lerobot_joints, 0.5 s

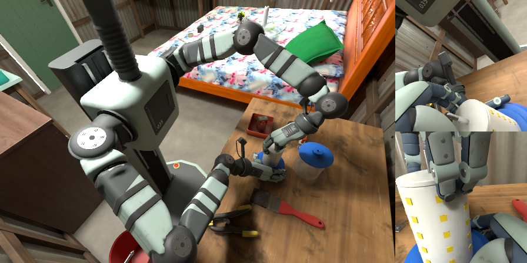R joints 73 29 72 113 -7 60 -25, 504 50 792, 31 76 -57, 93 -37 0, 81, tips 18 -25 96, 20 93 102, 4 97 102, -10 94 100. L joints 116 2 27 61 -16 -86 -117, 504 53 892, -1 0 -100, 86 51 -1, 51, tips 26 -8 104, 19 -73 105, 4 -71 105, -8 -36 47. Torso joints 635. Base. Camera 433 -351 1398, -31 59 -75, 93 36 -10
{"right_j1.pos": 72.7, "right_j2.pos": 29.1, "right_j3.pos": 71.6, "right_j4.pos": 112.8, "right_j5.pos": -6.8, "right_j6.pos": 59.8, "right_j7.pos": -25.1, "right_grip.pos": 100, "right_thumb_x.pos": 18.4, "right_thumb_y.pos": -25.3, "right_thumb_z.pos": 95.9, "right_index_x.pos": 19.5, "right_index_y.pos": 93.4, "right_index_z.pos": 102.2, "right_middle_x.pos": 4.2, "right_middle_y.pos": 96.6, "right_middle_z.pos": 102.3, "right_ring_x.pos": -9.7, "right_ring_y.pos": 94.2, "right_ring_z.pos": 100.4, "left_j1.pos": 116.4, "left_j2.pos": 2.2, "left_j3.pos": 27.1, "left_j4.pos": 60.7, "left_j5.pos": -16.1, "left_j6.pos": -85.6, "left_j7.pos": -116.6, "left_grip.pos": 63, "left_thumb_x.pos": 25.8, "left_thumb_y.pos": -8.2, "left_thumb_z.pos": 104.1, "left_index_x.pos": 18.6, "left_index_y.pos": -72.7, "left_index_z.pos": 104.9, "left_middle_x.pos": 3.7, "left_middle_y.pos": -70.7, "left_middle_z.pos": 105.1, "left_ring_x.pos": -8.2, "left_ring_y.pos": -35.9, "left_ring_z.pos": 47.1, "t1.pos": 635.1, "forward.pos": 0.0, "left.pos": 0.0, "turn_left.pos": 0.0}

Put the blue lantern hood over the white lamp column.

{"right_j1.pos": 74.2, "right_j2.pos": 33.4, "right_j3.pos": 70.2, "right_j4.pos": 118.2, "right_j5.pos": -8.0, "right_j6.pos": 60.4, "right_j7.pos": -26.0, "right_grip.pos": 100, "right_thumb_x.pos": 13.3, "right_thumb_y.pos": -31.9, "right_thumb_z.pos": 88.2, "right_index_x.pos": 17.7, "right_index_y.pos": 109.6, "right_index_z.pos": 89.2, "right_middle_x.pos": 3.1, "right_middle_y.pos": 110.6, "right_middle_z.pos": 90.8, "right_ring_x.pos": -10.8, "right_ring_y.pos": 110.5, "right_ring_z.pos": 88.0, "left_j1.pos": 120.4, "left_j2.pos": 7.3, "left_j3.pos": 29.3, "left_j4.pos": 69.0, "left_j5.pos": -11.8, "left_j6.pos": -75.4, "left_j7.pos": -108.0, "left_grip.pos": 84, "left_thumb_x.pos": 14.3, "left_thumb_y.pos": 1.0, "left_thumb_z.pos": 104.3, "left_index_x.pos": 19.7, "left_index_y.pos": -80.0, "left_index_z.pos": 105.1, "left_middle_x.pos": 4.9, "left_middle_y.pos": -78.7, "left_middle_z.pos": 105.1, "left_ring_x.pos": -8.1, "left_ring_y.pos": -33.9, "left_ring_z.pos": 54.2, "t1.pos": 635.2, "forward.pos": 0.0, "left.pos": 0.0, "turn_left.pos": 0.0}
